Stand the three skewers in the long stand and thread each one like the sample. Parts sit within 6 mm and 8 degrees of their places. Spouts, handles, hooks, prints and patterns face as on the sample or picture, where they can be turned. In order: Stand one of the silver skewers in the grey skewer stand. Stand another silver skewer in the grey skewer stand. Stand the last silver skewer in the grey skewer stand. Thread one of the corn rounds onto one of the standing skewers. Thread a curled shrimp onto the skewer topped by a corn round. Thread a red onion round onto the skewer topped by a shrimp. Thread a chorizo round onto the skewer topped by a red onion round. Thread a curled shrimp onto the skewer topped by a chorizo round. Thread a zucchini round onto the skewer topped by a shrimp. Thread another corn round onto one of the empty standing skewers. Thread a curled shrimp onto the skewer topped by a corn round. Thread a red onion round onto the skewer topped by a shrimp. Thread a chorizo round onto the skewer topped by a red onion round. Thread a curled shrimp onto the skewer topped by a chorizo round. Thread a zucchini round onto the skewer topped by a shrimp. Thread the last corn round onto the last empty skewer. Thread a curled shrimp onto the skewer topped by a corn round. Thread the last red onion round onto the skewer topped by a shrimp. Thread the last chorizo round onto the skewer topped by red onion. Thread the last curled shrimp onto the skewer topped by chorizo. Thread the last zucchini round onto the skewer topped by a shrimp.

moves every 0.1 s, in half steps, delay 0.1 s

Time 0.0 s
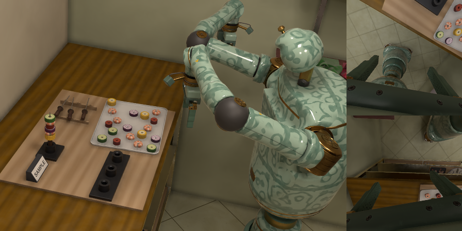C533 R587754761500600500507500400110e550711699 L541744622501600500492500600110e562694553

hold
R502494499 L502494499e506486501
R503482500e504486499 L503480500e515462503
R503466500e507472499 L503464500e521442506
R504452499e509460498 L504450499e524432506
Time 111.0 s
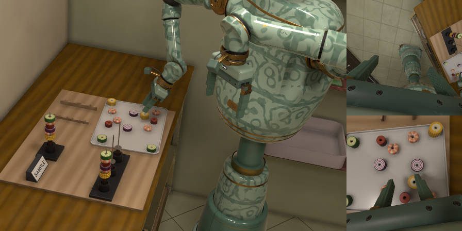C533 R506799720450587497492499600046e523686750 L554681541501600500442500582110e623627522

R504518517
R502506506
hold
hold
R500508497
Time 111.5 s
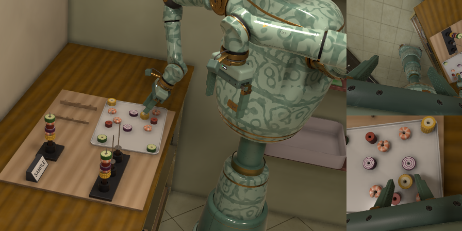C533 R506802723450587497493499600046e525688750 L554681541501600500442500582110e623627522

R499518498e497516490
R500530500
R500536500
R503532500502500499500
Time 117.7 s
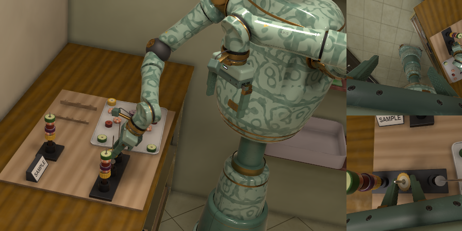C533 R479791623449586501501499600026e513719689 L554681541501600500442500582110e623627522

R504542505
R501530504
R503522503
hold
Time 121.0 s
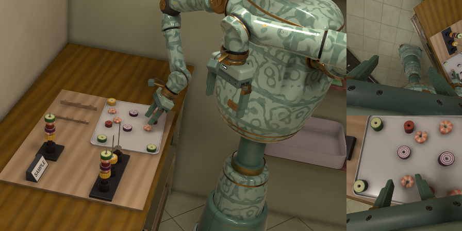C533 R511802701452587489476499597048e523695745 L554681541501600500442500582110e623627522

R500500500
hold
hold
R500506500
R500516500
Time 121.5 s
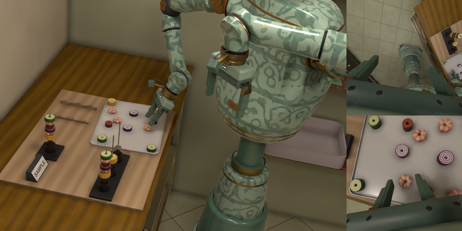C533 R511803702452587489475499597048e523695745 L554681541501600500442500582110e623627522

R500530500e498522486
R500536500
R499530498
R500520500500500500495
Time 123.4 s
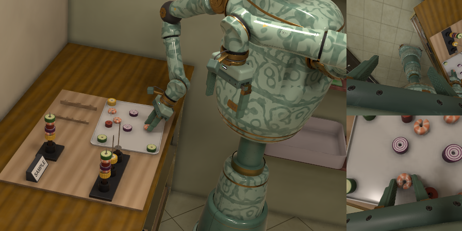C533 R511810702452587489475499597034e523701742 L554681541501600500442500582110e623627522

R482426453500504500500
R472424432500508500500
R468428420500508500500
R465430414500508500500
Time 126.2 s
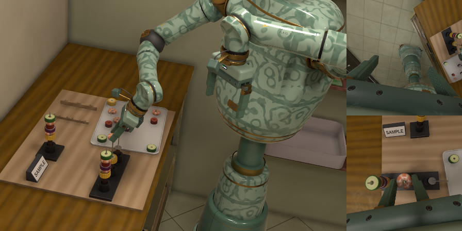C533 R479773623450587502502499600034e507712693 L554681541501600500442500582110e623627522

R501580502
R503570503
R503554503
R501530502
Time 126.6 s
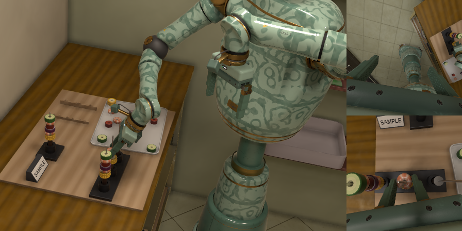C533 R479788623450587502502499600034e511717690 L554681541501600500442500582110e623627522

R501512502
R503506503502500499500
hold
hold
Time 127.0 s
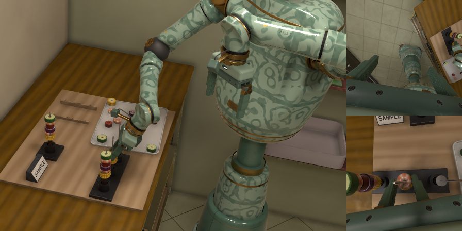C533 R479791623450587502502499600034e511717689 L554681541501600500442500582110e623627522

R501504502
R500502503500500500514
hold
hold
hold
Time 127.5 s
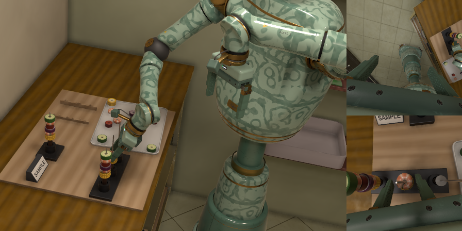C533 R479791623450587502502499600048e511717689 L554681541501600500442500582110e623627522

R503496500
R510482499
R523466502
R538452515
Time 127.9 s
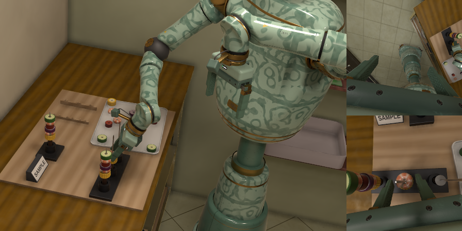C533 R480790623450587502502499600048e511717689 L554681541501600500442500582110e623627522

R550448532500498500500
R550474563502494499500
R541506590502490499497
R529526606500490500500
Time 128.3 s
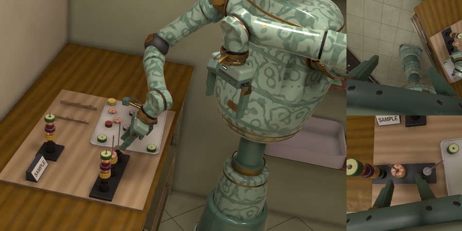C533 R489781630450587501499499600048e511716699 L554681541501600500442500582110e623627522

R516532609500490500500
R504532611500490500500
R497530609500490500500
R494528612502490499500
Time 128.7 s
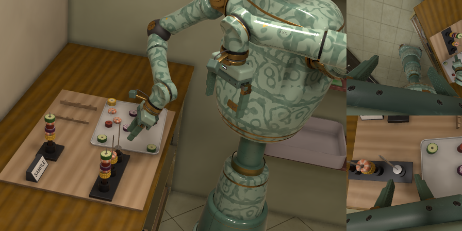C533 R493787652450587497492499600045e513710719 L554681541501600500442500582110e623627522

R491526611502488499500
R488526611500488500500
R490528610500490500500
R493532607500490500500
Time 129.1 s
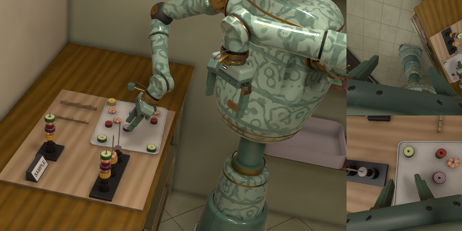C533 R491793676451587493484499599045e515699734 L554681541501600500442500582110e623627522

R495538600500490500500
R496536573500492500500
R500532544
R501520520500498500500
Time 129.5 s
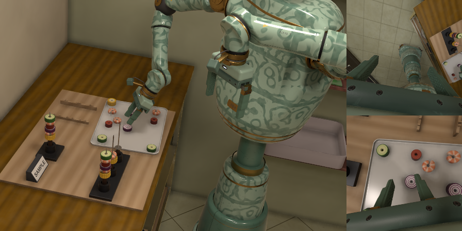C533 R490800696451587489477499597045e518693742 L554681541501600500442500582110e623627522

hold
hold
hold
hold
hold
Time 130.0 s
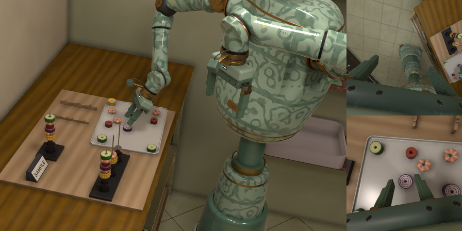C533 R490803699452587489476499597045e518694742 L554681541501600500442500582110e623627522

hold
R499498498
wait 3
R500508500
R501518502
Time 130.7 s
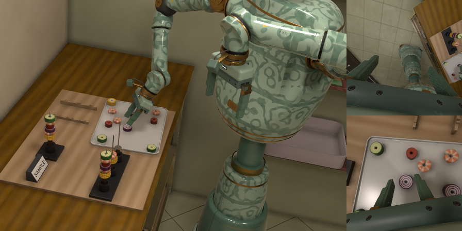C533 R490802698452587489476499597045e518694742 L554681541501600500442500582110e623627522

R501530502
R500538500e499526480
R500534500
R500520500500500500494
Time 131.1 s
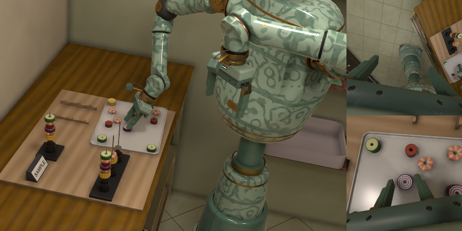C533 R490809699452587489476499597045e519698739 L554681541501600500442500582110e623627522

R501510502
hold
R502502499500500500494
hold
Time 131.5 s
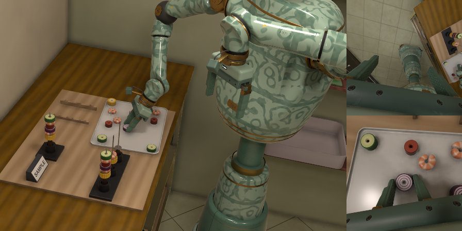C533 R490812699452587489476499597039e519700737 L554681541501600500442500582110e623627522

hold
R500500500500500500494
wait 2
R500484500500500500504
R500464497
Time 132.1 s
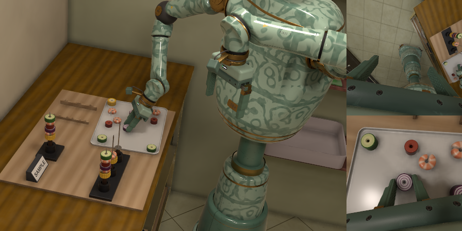C533 R490812699451587489476499597035e519700737 L554681541501600500442500582110e623627522

R497440481500502500500
R494424461500504500500
R491420440500506500500
R490424425500508500500
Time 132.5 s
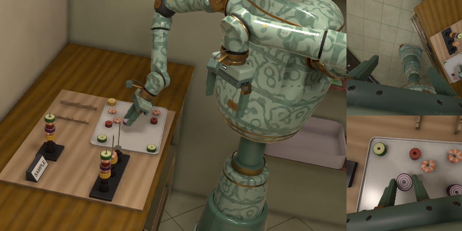C533 R489800694452587490477499597035e517694740 L554681541501600500442500582110e623627522

R487428419500508500500
R487428419500508500500
R489430421500508500500
R490430420500508500500
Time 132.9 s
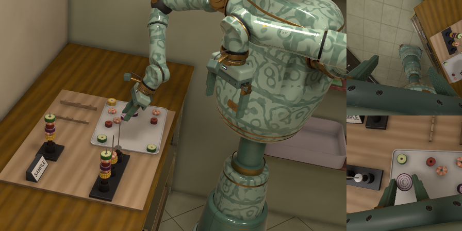C533 R487785678451587493483499599035e513692738 L554681541501600500442500582110e623627522

R487428419500510500500
R489430418500510500500
R488438414500508500500
R487450409500508500500
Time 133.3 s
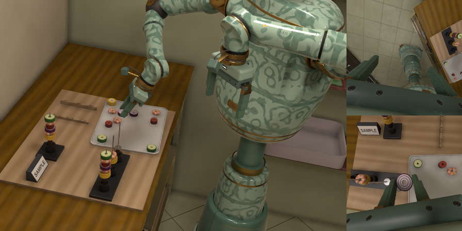C533 R485770661451587496490499599035e508695729 L554681541501600500442500582110e623627522

R486466402500510500500
R487484397500510500500e478536399
R487500397500510503500e484534393
R486510402500508503500
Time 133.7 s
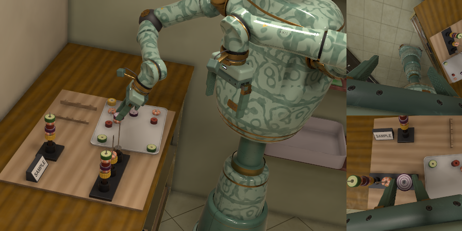C533 R482763641451587499496499600035e503702711 L554681541501600500442500582110e623627522

R491512424500506500500
R495508450
R498504478498502501500
hold
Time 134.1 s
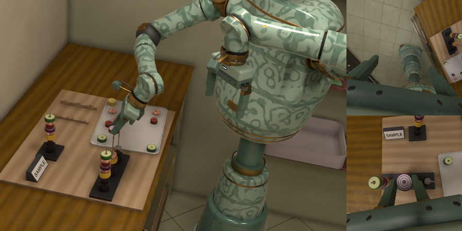C533 R479765624451587502501498600035e503707694 L554681541501600500442500582110e623627522

R501500502
hold
R500500500
R500508500
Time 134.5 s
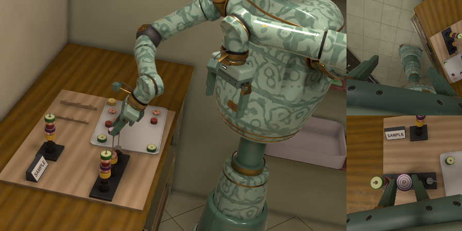C533 R479765623450587502502499600035e503707693 L554681541501600500442500582110e623627522

R501518502499500498500
R501524502
R501526502
R500540500
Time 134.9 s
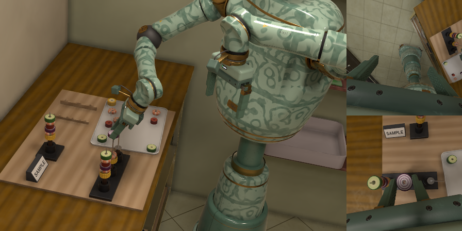C533 R479769623451587502502499600035e504708693 L554681541501600500442500582110e623627522

R504560502
R503574503
R503578503
R500568503
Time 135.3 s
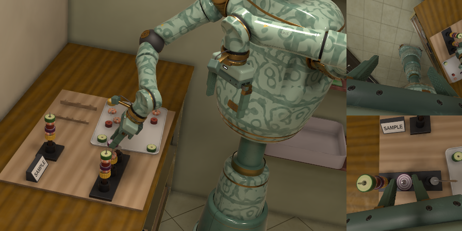C533 R479780623450587502502499600035e506711691 L554681541501600500442500582110e623627522

R503552503
R503530503
R503516503
hold
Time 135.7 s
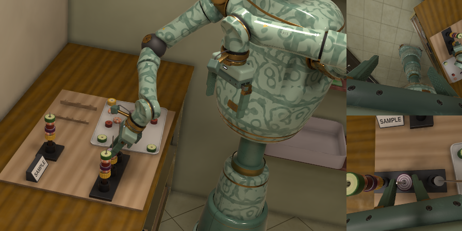C533 R479787623450587501502499600035e508714689 L554681541501600500442500582110e623627522

hold
R501506502
R501502502500500497513
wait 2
R501502502500500500500
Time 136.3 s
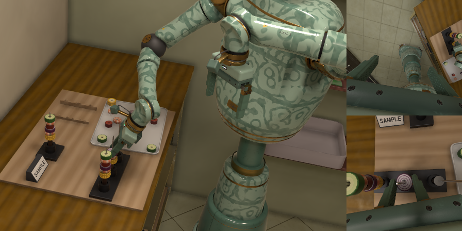C533 R479788623451587501502499600035e508714689 L554681541501600500442500582110e623627522

hold
hold
R501496502
R508482501
